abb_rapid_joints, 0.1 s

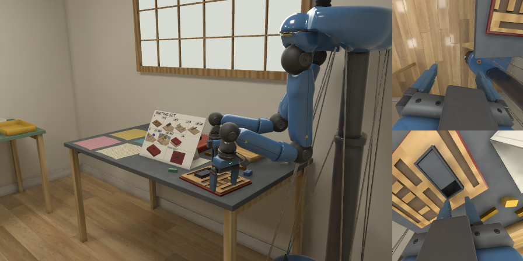R joints -28 20 81 0 -101 -15, 502 4 73, 0 0 -100, 68 -74 0, 35. L joints 43 -12 128 9 -113 -67, 305 377 124, 14 -8 -99, -47 -88 1, 94. Torso joints 738. Base. Camera -161 1503 654, 45 -86 -25, -89 -46 -2
T_ROB_R: MoveAbsJ [-27.5,19.6,81.4,0.0,-100.9,-15.1], vmax, fine, tool0;
T_ROB_R: g_MoveTo 34.8;
T_ROB_L: MoveAbsJ [42.7,-11.8,127.6,9.5,-112.8,-66.8], vmax, fine, tool0;
T_ROB_L: g_MoveTo 94.0;
Set_torso [737.9];
Set_base [0.0,0.0,0.0];

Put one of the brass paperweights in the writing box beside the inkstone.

T_ROB_R: MoveAbsJ [-25.7,16.8,85.4,0.0,-102.1,-8.3], vmax, fine, tool0;
Set_base [-0.1,-0.2,0.0];
